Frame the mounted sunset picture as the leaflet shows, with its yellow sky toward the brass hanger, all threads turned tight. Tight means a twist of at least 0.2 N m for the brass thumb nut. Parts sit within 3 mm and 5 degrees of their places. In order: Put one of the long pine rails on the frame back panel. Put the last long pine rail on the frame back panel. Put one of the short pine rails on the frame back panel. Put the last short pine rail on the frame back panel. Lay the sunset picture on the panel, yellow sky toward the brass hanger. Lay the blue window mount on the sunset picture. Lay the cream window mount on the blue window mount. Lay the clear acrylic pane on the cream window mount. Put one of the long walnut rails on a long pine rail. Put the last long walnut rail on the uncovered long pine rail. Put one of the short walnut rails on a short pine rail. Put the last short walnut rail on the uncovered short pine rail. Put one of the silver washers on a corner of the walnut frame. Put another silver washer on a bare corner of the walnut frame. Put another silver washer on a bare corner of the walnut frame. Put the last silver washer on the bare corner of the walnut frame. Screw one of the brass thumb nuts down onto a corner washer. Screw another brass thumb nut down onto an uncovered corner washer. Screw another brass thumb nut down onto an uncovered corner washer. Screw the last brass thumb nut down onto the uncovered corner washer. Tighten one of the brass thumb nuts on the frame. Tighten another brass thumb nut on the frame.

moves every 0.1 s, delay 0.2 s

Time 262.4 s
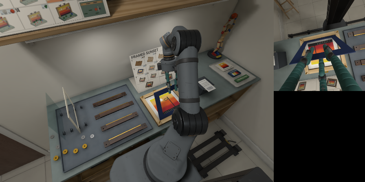C550 R555659386518591462443478421040e545563361 E474550

R488523524
R489526522
R490528520
R491528518
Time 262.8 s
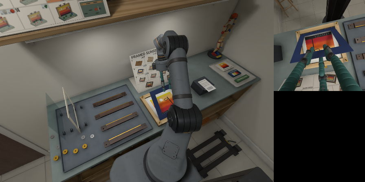C550 R550668397518590461443478421040e540574371 E474550

R493526514
R495523511
R496521508
R497519506
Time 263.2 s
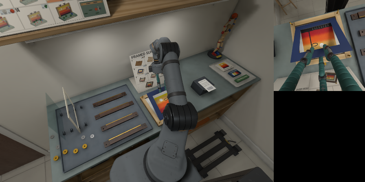C550 R546680404519590461443478421040e536586379 E474550

R498516505
R499514504
R499513503
R498510503
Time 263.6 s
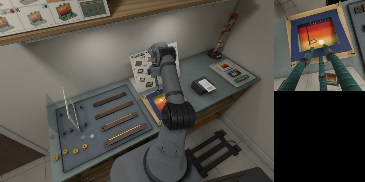C550 R545688406519590462443478421040e534593382 E474550

R498505504
R498501504
R498498504
R498494504
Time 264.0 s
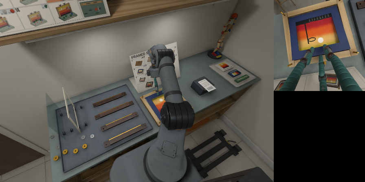C550 R544691407519591462443478420040e533597383 E474550

R498489504
R499489503
R500494501
hold
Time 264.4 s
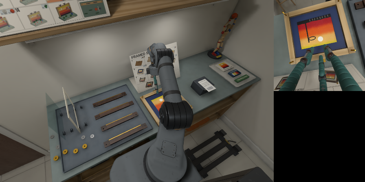C550 R543688409518591462443478420040e533597383 E474550

hold
hold
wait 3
R492492495500495501490e498489493
R482484488501490503500
